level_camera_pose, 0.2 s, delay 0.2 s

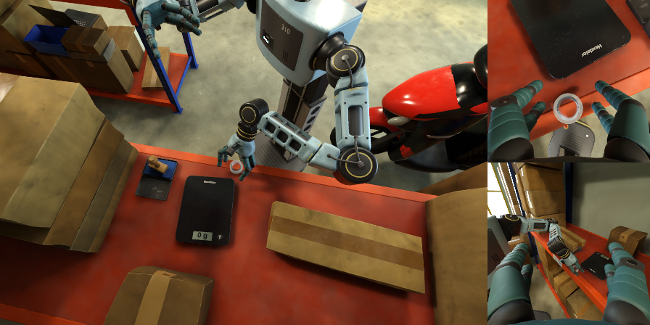R -179 428 541, 65 17 -74, -75 -1 -66, 112, tips 19 -66 131, 19 66 131, -19 66 131, -19 -66 131. L -38 741 298, -30 84 -44, -83 0 56, 74, tips 19 45 131, 19 -45 131, -19 -44 131, -19 45 131. Camera 771, 0 92 39, 100 0 0
R455607385565517426425499434112t500500500i500500500m500500500r500500500 L490685324470584456417500556074t500500500i500500500m500500500r500500500

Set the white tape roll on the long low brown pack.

L491686324470584456417500556061t500491500i500508500m500509500r500490500
